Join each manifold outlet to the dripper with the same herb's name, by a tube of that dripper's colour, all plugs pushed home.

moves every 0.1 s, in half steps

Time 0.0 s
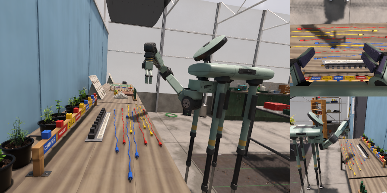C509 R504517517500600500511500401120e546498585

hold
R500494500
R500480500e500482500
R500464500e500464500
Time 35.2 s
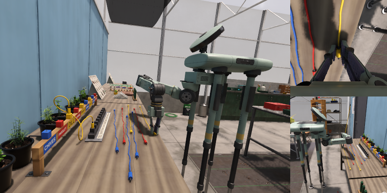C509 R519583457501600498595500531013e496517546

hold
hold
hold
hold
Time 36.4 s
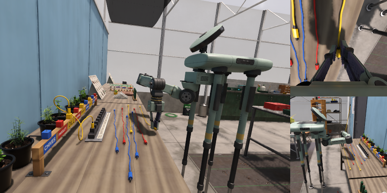C509 R517573458500600498593500537012e497513547

R453400540515456507500e518458519
R441416553519454512500e518466521
R426432565523454517500e520470527
R416440573527456522500e524470532
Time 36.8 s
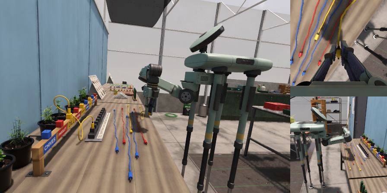C509 R506555469492599509577501564012e501506552

R410450579529460528500e528470537
R403454584529466534500e545452548
R399460585529472539500e558440554
R395462591529474545500e562450559
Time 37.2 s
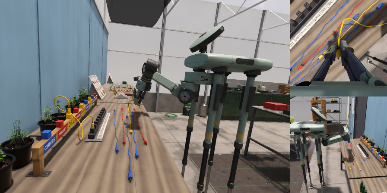C509 R487545486467591524559500581012e510497561

R396468589527478546500
R397472586527480546500e541504560
R397476586526484548500
R399480585525484551500
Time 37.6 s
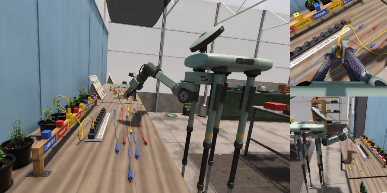C509 R467539504438571533547500588012e520496573

R400486583523482551500
R404492577520480550500e547538566
R409500573518478549500e541576572
R412510568516476550500e545584573
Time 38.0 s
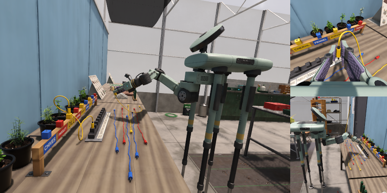C509 R449537518417545533536500593012e529504586

R416528562511472549500e554582566
R421548558511468547500e555588559
R435576543507470536500e543604548
R446600532504472528500e531618533
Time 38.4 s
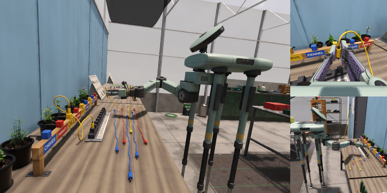C509 R431546532402510516516500599012e539521597

R467600514502480516500e518598519
R484582504501488508500
R496546499
R497520499
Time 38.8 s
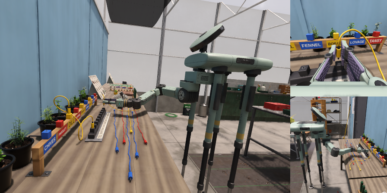C509 R427562534400502506506500600012e541537599

hold
hold
hold
hold
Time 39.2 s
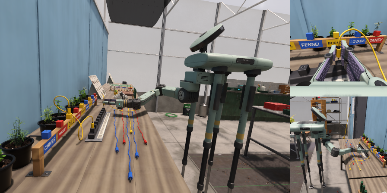C509 R426562534400502506506500600012e541537599

hold
hold
hold
hold
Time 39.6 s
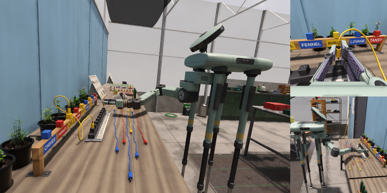C509 R427562534400502506506500600012e541537599

hold
hold
hold
R501506502501500497500
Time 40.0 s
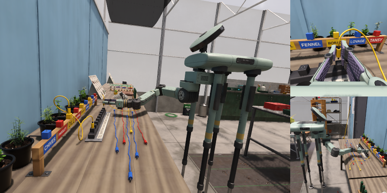C509 R427562534400502506506500600012e541537599

R499514504503500497500
R499518503503500497500
R498520501
R500524500
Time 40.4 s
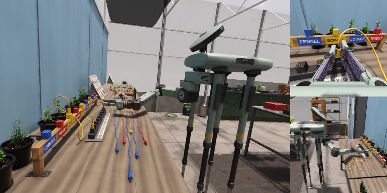C509 R426565535400504507506498600012e541538599

R500524500
R500528500
R500530500
R498534501
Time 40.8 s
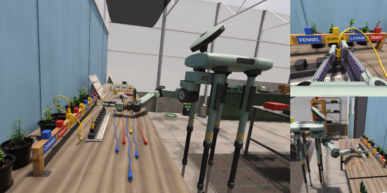C509 R427567534400501507507498600012e541541599

R498536501
R498536501
R498536501
hold
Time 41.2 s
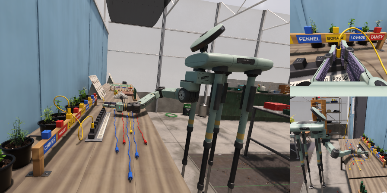C509 R427568534400500507507498600012e541543599

R498536501
hold
hold
R498526501
R498518501
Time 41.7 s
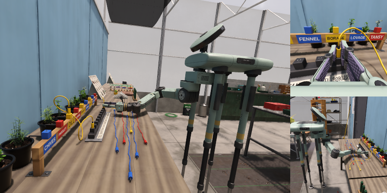C509 R427568534400500507507498600012e541543599

R498506501
R498496501
R498494501
R500494500
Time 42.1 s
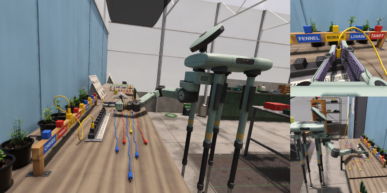C509 R426568534400505507506498600012e541540599

hold
hold
R500500500
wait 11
R500500500500500500510
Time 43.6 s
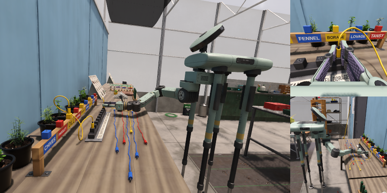C509 R426568534400504507506498600012e541540599

hold
hold
hold
hold
hold
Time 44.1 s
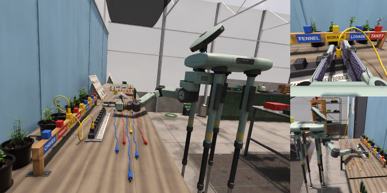C509 R426568534400504507506498600022e541540599

R523494500
R544484499
R542462500500498500497
R524442502499492498500
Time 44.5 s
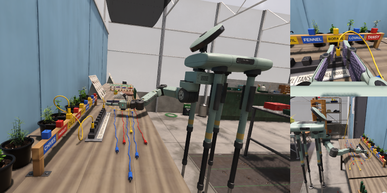C509 R433563534400505505505498600020e545537601

R519422512498478494500
R527412522498464490500
R534418530502454487500
R536438536504448482500
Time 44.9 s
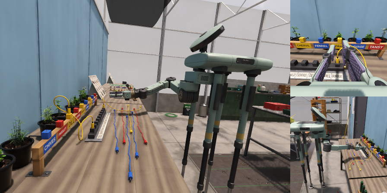C509 R439547539403512480480499598019e563518605

R537460544505448479500
R539472550507450478500
R543480555511452477500
R545486560515454476500
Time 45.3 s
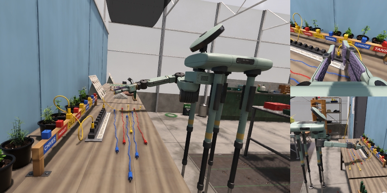C509 R448541548418529450448500585019e582506603

R547490566518454474500
R549496570522456473500e502480493
R551502577527460473500e494498500
R553508583530464472500e485514505
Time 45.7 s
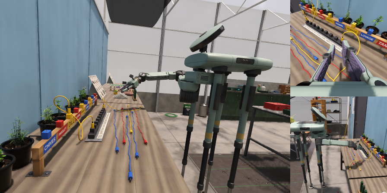C509 R458540563442551436426500567019e584501602

R555512587535466473500e479516506
R556514590539468473500e474514505
R554516591540470475500e473504501
R555518593542472476500e475504501
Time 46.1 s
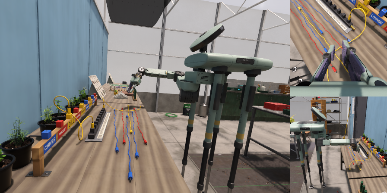C509 R469542578465573441414499551019e580503603

R556522595545474477500e479506501
R556526595546476479500e485500499
R556530595546476481500
R554532591547474483500
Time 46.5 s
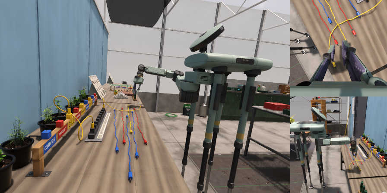C509 R481547597486592462406500535019e578503602

R550538586547472487500e504498501
R548546585547470489500e515512505
R543566578544468493500e524516506
R536582566537468495500e527514505
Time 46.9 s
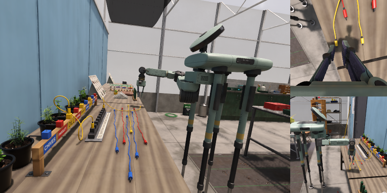C509 R493558615499600494401500512019e581503602

R522584543525476497500
R509568520513486500500
R503542508
R501516502
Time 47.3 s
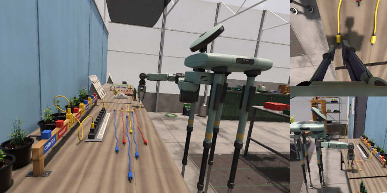C509 R495570619500600502400500503019e584507604

hold
hold
R499534475
R500564453
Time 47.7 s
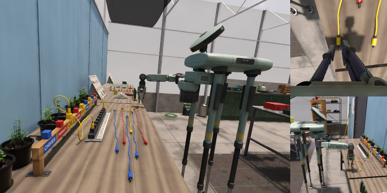C509 R495574616500600502400500503019e585508604

R500566460
R498542484
R499522498500500500500
R500512500
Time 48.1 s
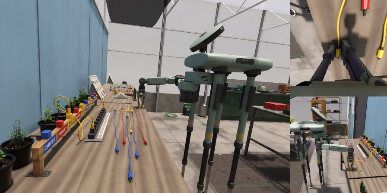C509 R495582613500600503400500503019e584512605

R500506500
hold
hold
R501500502500500500481
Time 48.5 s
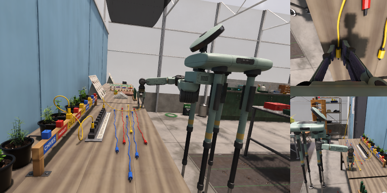C509 R495583613500600503400500503019e584512605

hold
hold
hold
hold
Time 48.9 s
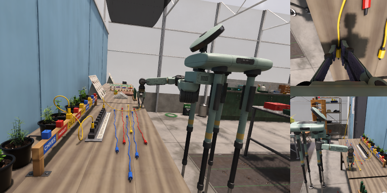C509 R495583613500600503400500503013e584512605

hold
hold
hold
hold
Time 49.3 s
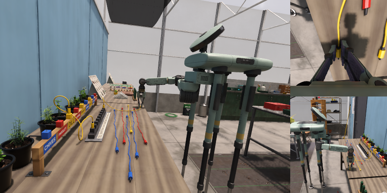C509 R495583613500600503400500503012e584512605

hold
R499472498
R497442497497502499500
R490406489487506500500
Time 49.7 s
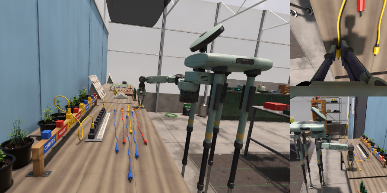C509 R495578613500600502400500503012e584510605

R481388482477508502500
R468382469467514501500
R455388459456518503500
R445400448451522505500
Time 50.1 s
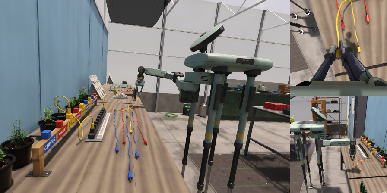C509 R489555607497598481401500513012e579505603

R439416443450522508500
R433428439450524509500
R429438439451524511500
R426444435453526513500
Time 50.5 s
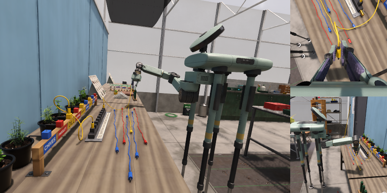C509 R475539596485586451404500529012e569509604

R422448430453526517500e476526504
R416452426454528519500
R411454424456530520500
R406456421459530521500
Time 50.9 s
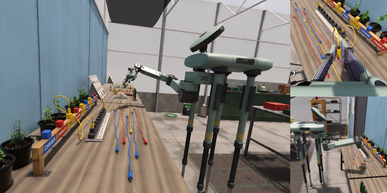C509 R455527579461561431413500549012e564515604

R404458418460532525500
R401464415463532526500
R396466412465534527500e484536502
R393474411471536525500
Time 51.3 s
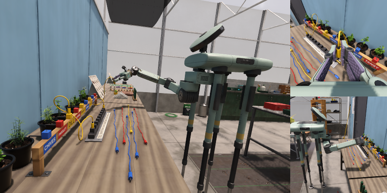C509 R435520563437535430425500567012e561523605

R393480411473538525500
R395490410477538525500
R397506414481538524500
R399530413485538523500
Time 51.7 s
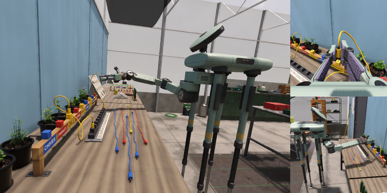C509 R415518548419516443442501582012e551523603

R409554420490536520500
R431586438493530515500
R457604462497522510500
R477598483499514504500
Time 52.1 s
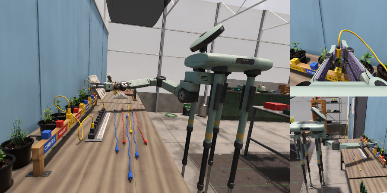C509 R399536535408503461461500592012e538517596

R490580491
R499542498
R500516500
R500502500
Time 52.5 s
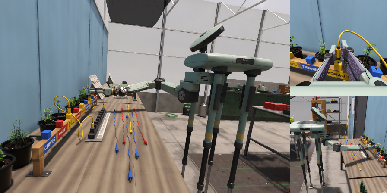C509 R399544534407503463463500593012e535522595

hold
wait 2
R499506498502500499500
R499514498504500501500
R499518498
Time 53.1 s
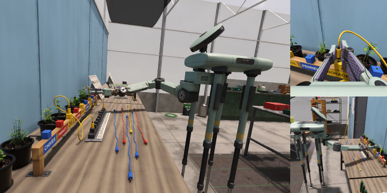C509 R399545534407503463463499593012e535522595

R500520500
R500522500
R500526500
R500532500
